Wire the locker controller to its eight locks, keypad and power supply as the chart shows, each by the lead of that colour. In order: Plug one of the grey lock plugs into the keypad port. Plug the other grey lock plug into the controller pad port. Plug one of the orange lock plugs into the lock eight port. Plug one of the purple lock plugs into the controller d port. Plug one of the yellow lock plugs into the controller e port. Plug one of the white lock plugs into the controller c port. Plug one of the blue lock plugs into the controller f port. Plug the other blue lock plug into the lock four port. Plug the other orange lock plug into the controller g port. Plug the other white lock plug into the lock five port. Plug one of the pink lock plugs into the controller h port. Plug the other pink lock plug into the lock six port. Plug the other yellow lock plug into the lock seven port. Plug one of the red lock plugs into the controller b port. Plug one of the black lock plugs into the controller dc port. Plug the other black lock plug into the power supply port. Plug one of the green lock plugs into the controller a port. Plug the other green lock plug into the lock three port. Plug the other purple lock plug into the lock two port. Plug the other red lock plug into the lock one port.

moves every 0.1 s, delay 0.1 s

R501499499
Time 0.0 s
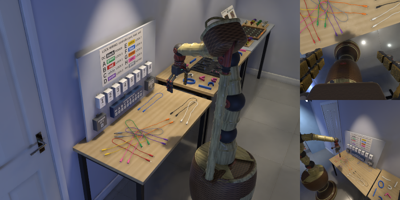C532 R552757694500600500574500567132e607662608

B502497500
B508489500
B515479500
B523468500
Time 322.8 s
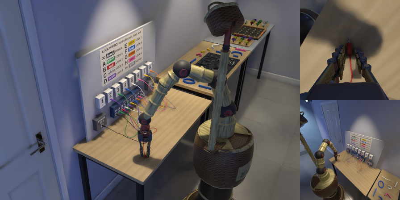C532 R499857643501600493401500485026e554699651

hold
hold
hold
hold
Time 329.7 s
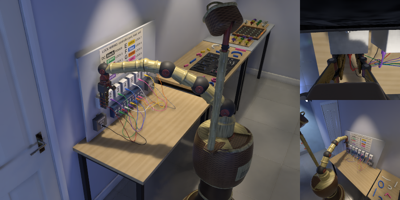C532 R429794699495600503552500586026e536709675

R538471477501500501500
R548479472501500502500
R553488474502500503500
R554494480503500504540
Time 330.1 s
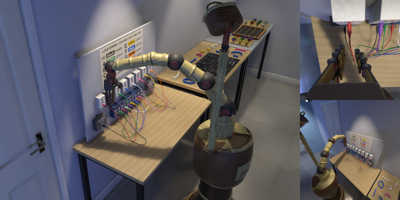C532 R445784689492600504552500586026e555688668

R555496495503501505540
R557495512503501505540
R558494524503500506540
R557494528504500506540
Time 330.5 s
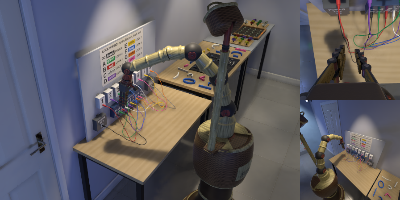C532 R468783689484598509552500585027e579674665

R556493529504500505540
R556493528504500505540
R556494529504501506540
R556494529505501506540
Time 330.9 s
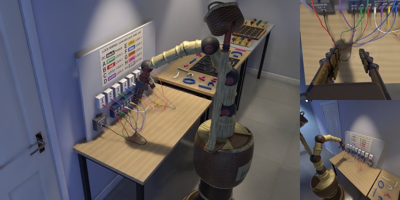C532 R491781702474596515552501585058e602666664

R555494528505500505540
R552494527504500505540
R544495523503501504540
R534496518503501503540
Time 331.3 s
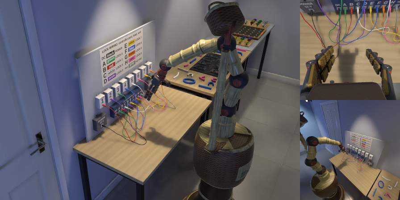C532 R513779713466592520552501585094e621663659

R519497511502500501534
R508498505
hold
hold
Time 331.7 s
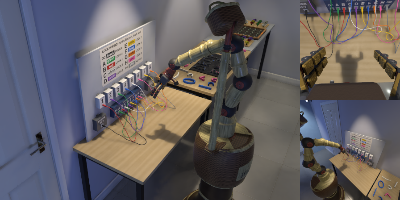C532 R520779717464591522552501585128e624663658

hold
hold
R502497500
R502497500
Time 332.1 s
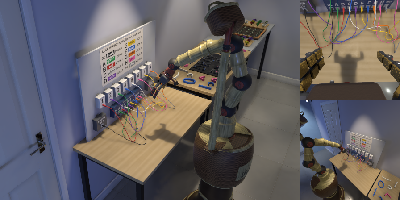C532 R520779717464591522552500585132e624663658

R502497500
hold
hold
R501489500506500510500
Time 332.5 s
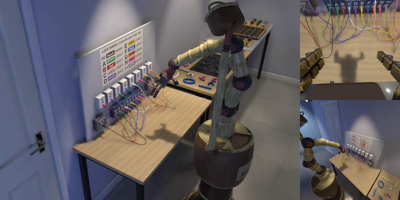C532 R520778717464591522552500585132e625663658

R501481501512500518500
R503480499511500518500
R503485499508500513500
R500489502506500510500
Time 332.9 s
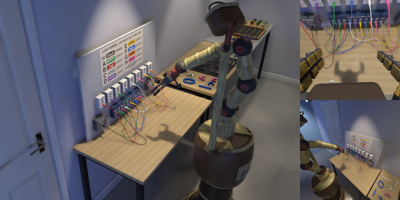C532 R521772717445577534553500585132e637665651

R499491502506500509500e512504494
R500490501506500509500
R502488499505500509500
R503487499505500510500
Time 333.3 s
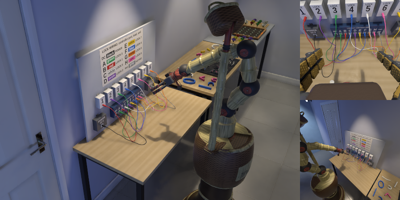C532 R520768718435565540553500585132e643669648

R503488499505500509500
R502490500506500509500
R501490501506500509500
R501491500505500509500
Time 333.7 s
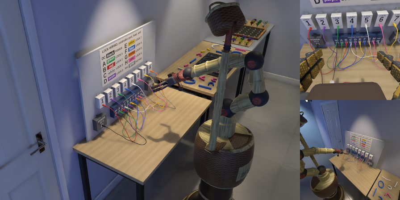C532 R520765718428554544553500585132e654686642

R501491500505500508500
R502494500
hold
hold
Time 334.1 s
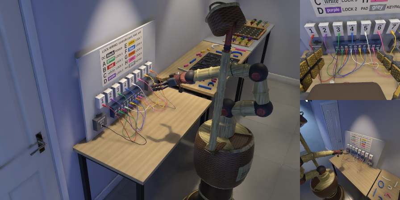C532 R520762717425547546553500585132e659697639

hold
hold
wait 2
R501499500
hold
